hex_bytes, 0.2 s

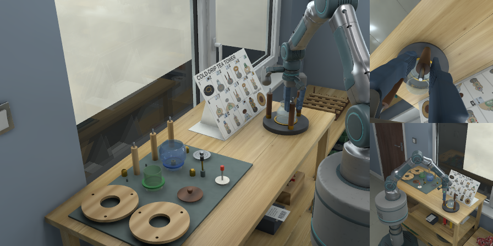R 399 825 1687, 0 100 1, -100 0 -3, 31. Base. Camera 946, -2 46 89, 100 4 0

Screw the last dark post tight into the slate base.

8467EF8037FE7FC2AFA8A800800800
